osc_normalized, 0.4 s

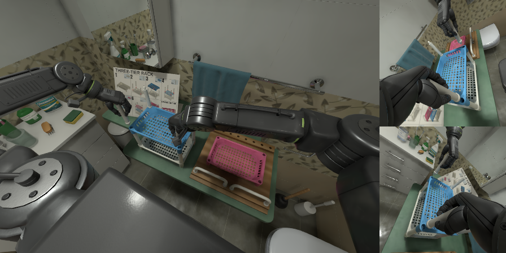R 351 211 294, 0 0 -100, 36 93 0, 10, tips 13 28 104, 20 49 105, 5 52 105, -9 36 47, -18 35 43. L 333 462 297, 0 0 -100, -67 74 0, 10, tips 13 -28 104, 19 -51 105, 6 -51 105, -9 -36 47, -18 -35 43. Base. Head 28 52. Camera 119 39 707, 54 29 -79, 47 -88 0

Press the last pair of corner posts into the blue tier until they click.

[-0.009, 0.006, -0.107, -0.008, 0.015, 0.000, 1.00, 0.001, 0.015, -0.010, 0.000, -0.007, -0.005, -0.006, -0.006, -0.002, 0.000, 0.000, 0.000, 0.000, 0.000, 0.000, 0.011, -0.003, -0.113, 0.005, 0.021, -0.014, 1.00, 0.000, 0.000, 0.000, 0.000, 0.000, 0.000, 0.000, 0.000, 0.000, 0.000, 0.000, 0.000, 0.000, 0.000, 0.000, 0.000, 0.000, 0.000, 0.000, 0.000]
